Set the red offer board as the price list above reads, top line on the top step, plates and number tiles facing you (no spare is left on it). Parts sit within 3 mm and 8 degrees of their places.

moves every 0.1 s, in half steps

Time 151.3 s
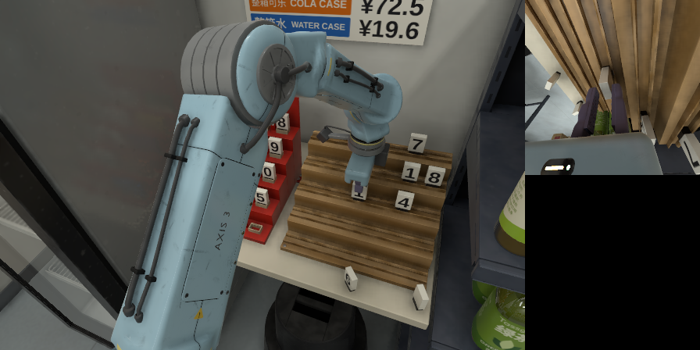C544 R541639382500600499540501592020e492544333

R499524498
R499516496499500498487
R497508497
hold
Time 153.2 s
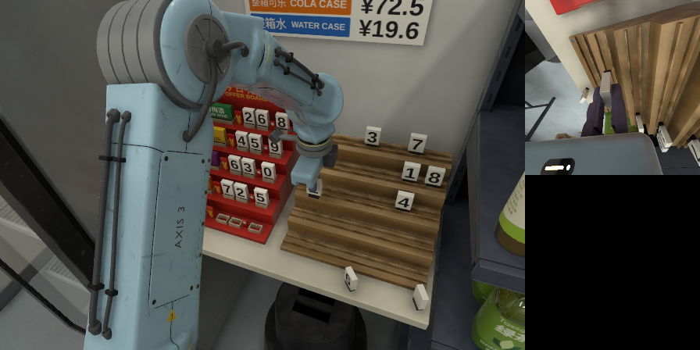C544 R512634380501600499540500592011e475533327

R382510504
R386522509
R384532516
R389544522
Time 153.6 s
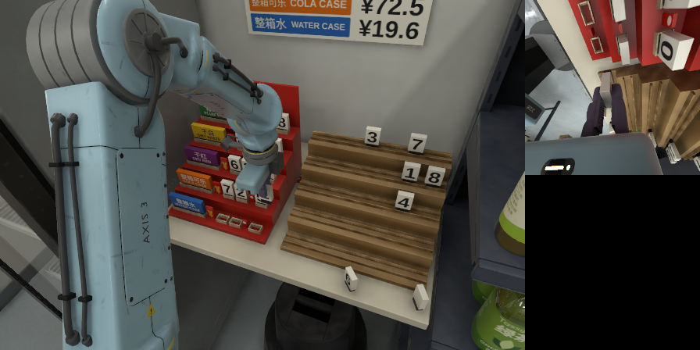C544 R486639382501600499540501592011e462532328

R396550524
R408548522
R420546519
R442538515
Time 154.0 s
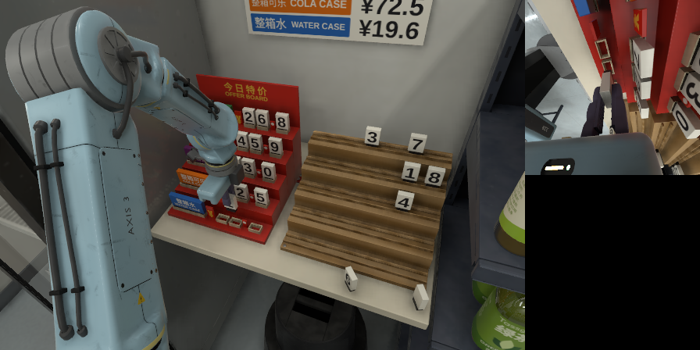C544 R466649386501600499540501592011e450538334

R461530510
R481524505
R491522503
R496512501
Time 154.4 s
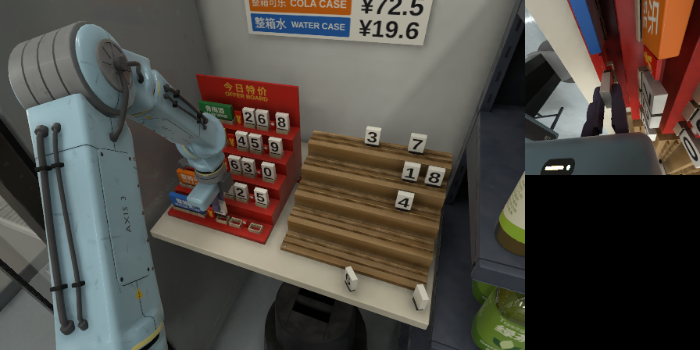C544 R460655388501600499540501592011e447542337

hold
hold
hold
R502504499
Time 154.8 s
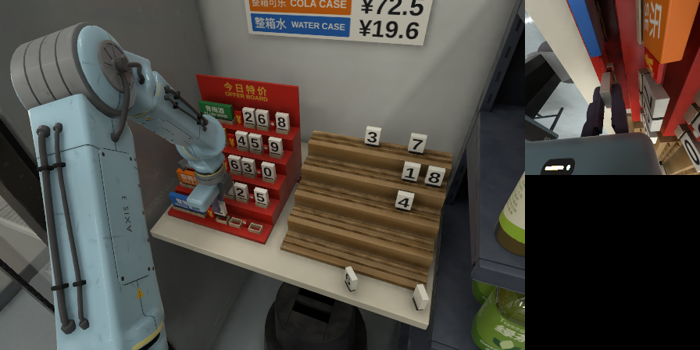C544 R460656388500600499540501592011e447542337

R502510499503500501500
R500514500
R500514500500500500500
R500514500
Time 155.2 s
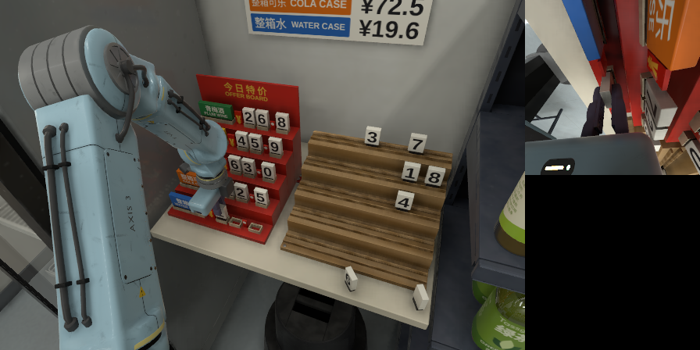C544 R460659388500600500540500592011e448544338

R501512502
R500506500
hold
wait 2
R500502500500500500510
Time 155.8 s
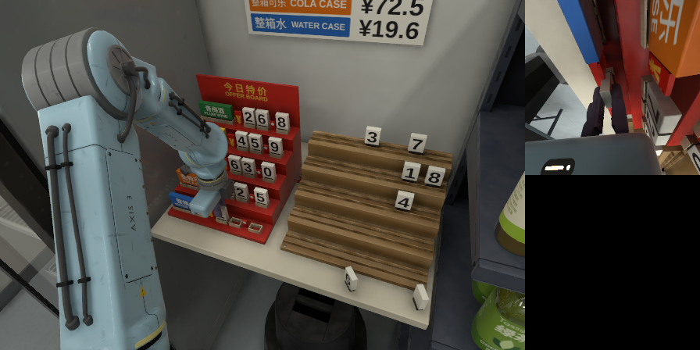C544 R460660388500600500540500592011e448545339

R500502500500500500509
hold
hold
R501496502
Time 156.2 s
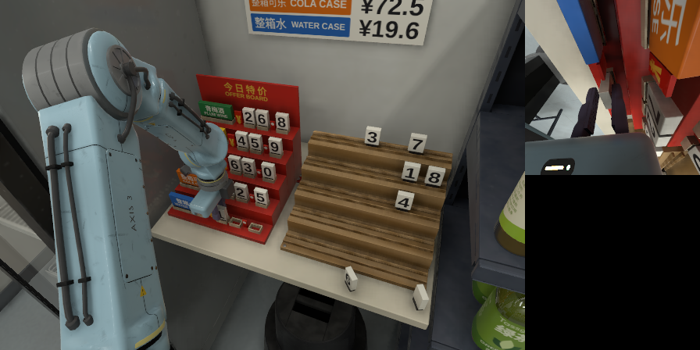C544 R460660388500600500540500592020e448545339

R501492504
R501484502
R500476500
R502464499
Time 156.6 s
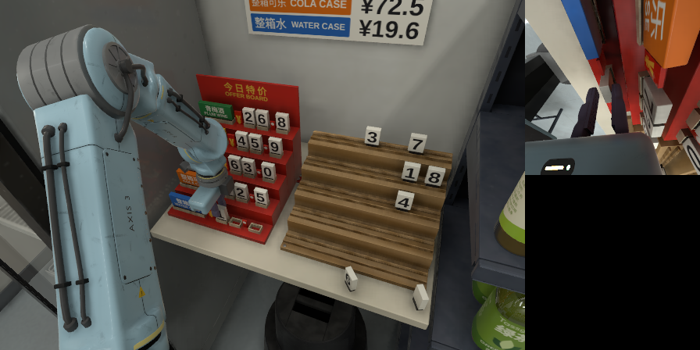C544 R460657388500600500540500592020e448543338

R506454498
R517452489500502500500
R533458479500504500500
R556472468499510498500
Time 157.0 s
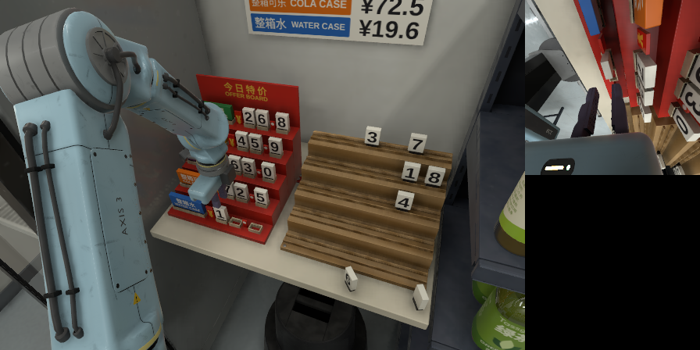C544 R464647386500600500541500591020e449537332

R579486455496520495500
R596496447495528493500
R606504441495536493500
R607508439495540493500
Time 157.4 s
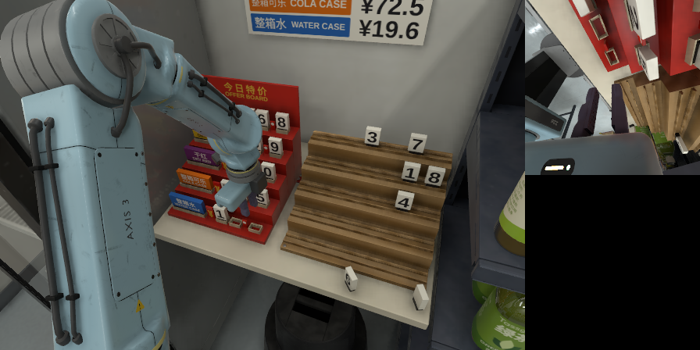C544 R484645375504600497559500581020e456533329

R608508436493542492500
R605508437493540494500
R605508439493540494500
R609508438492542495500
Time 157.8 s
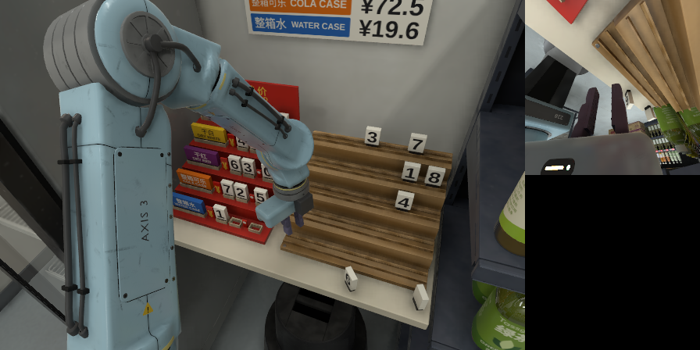C544 R508647361507599490581500558020e465535330

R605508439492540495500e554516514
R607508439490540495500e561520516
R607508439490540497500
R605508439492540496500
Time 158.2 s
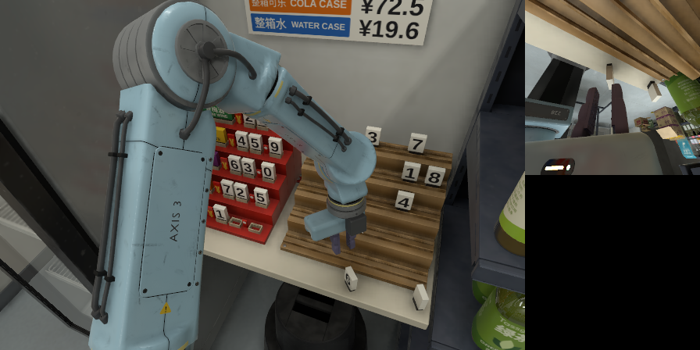C544 R531649347505598481595501530020e478539334

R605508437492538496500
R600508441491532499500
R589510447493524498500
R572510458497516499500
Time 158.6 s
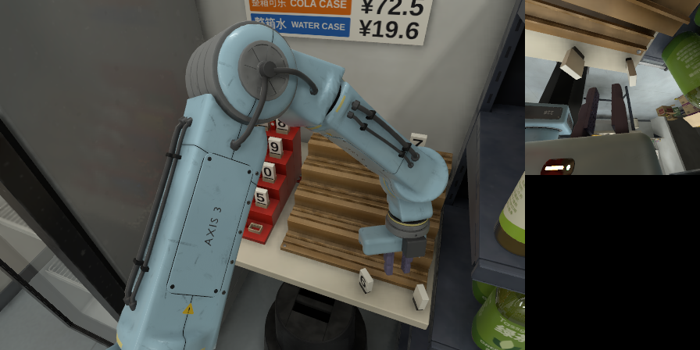C544 R553651334501597474600500506020e494547336

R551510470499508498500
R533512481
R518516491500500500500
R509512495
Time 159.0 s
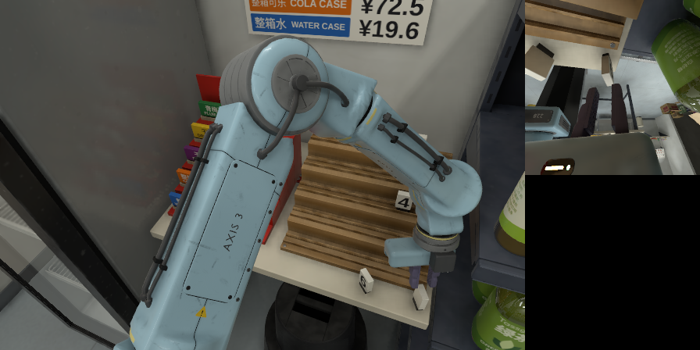C544 R562654330500597474600500502020e501551335

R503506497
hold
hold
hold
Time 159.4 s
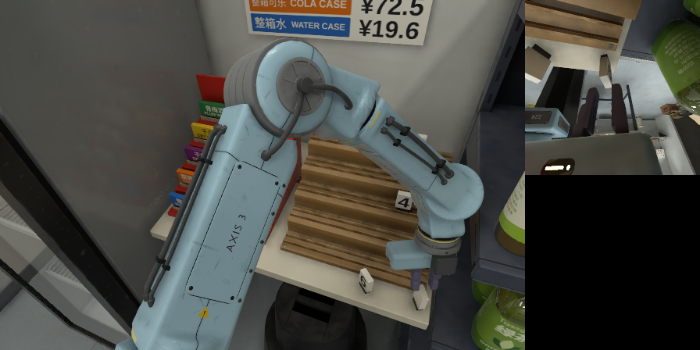C544 R562655329500597474600500502020e501551335

R501512502
R501524502498498501500
R501528502
R498526501
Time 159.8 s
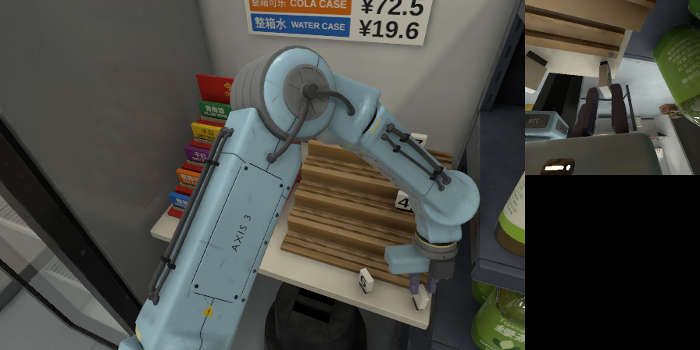C544 R562659330500596473600501503020e503554337

R496522500
R494516500502500499487
hold
R500500500500500500500
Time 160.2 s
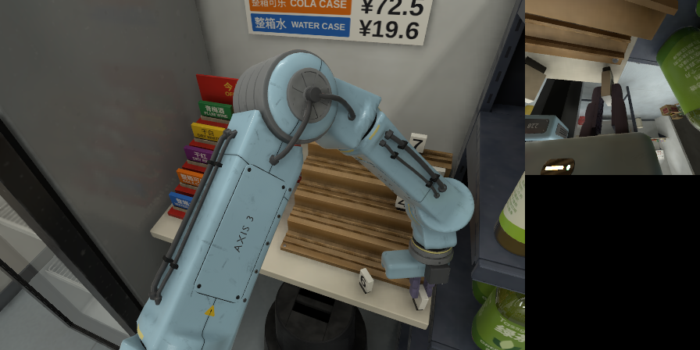C544 R561662329500597474600500503012e503555337

R500500500
hold
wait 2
R500498500
R500496500
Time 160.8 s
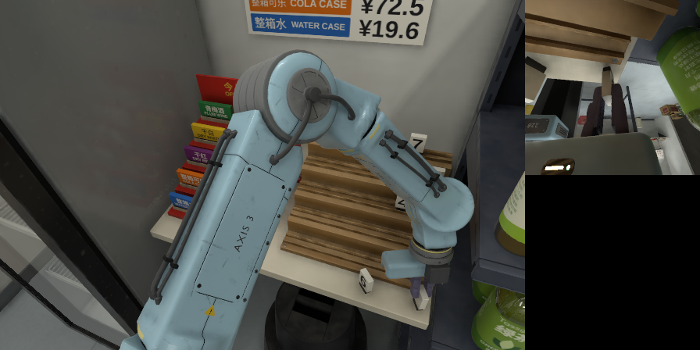C544 R561662329500596474600500503011e503555338

R500488500
R498478501
R491464503500496500500
R478452510500490500500
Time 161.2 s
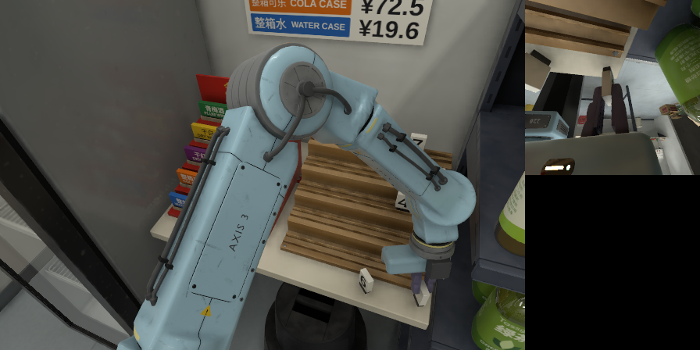C544 R560657330501597474600500504011e501552336

R458450520500472500500
R441456526498454501500
R438468528498444501500
R443480525500438500500
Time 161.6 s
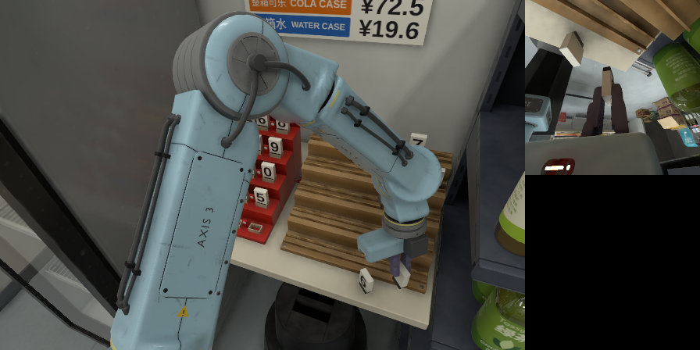C544 R549648335509596475594501534011e488542333

R449486523500434500500
R453488522500436500500
R452488520500436500500
R452488520500436500500
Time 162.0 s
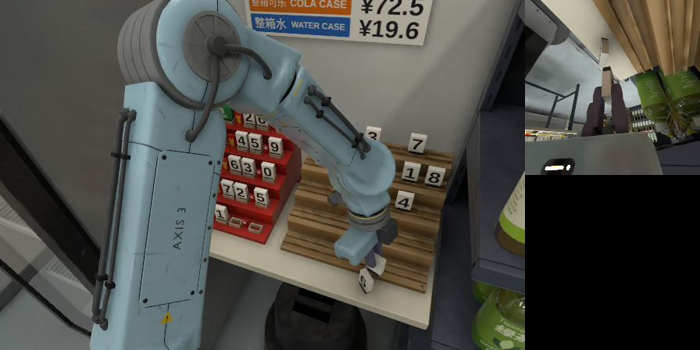C544 R538645340520597483566500575011e480534327

R450490521500434500500
R452492520498436501500
R452492520498438501500
R452492520500436500500
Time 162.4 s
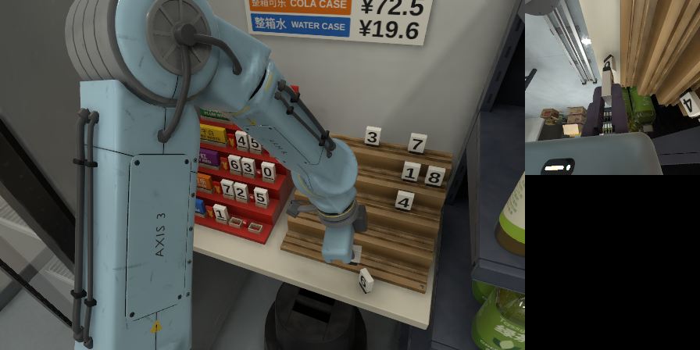C544 R527643344525597493521501598011e475528320

R452492520500436500500
R452494520500436500500
R455496521501436502500
R455498521501436502500
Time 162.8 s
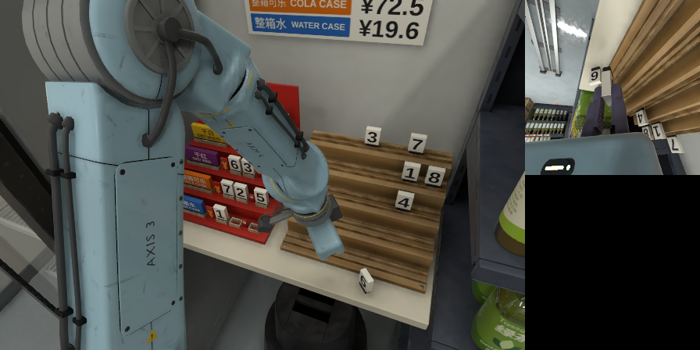C544 R517641349525597506472501596011e474523313

R455498521500434500500
R455498521500436500500
R457500522501436502500
R457502522501436502500
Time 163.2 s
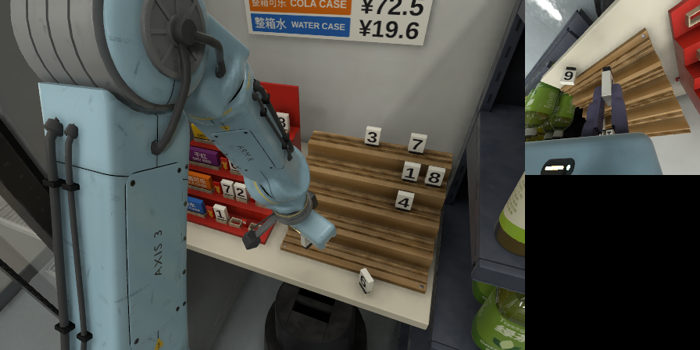C544 R507641354518597518429501570011e477521309

R457504522500436500500
R458504524500436500500
R460504524501436502500
R460506524501436502500
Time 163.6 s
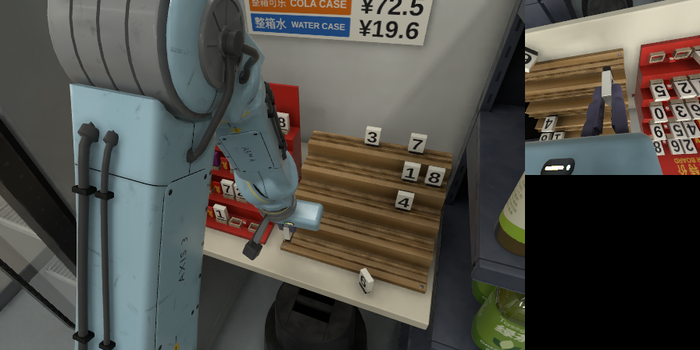C544 R498642359507597524404500528011e484522307

R460508525500436500500
R463508527500434500500
R463508527501434502500
R464510524501436502500e563530509
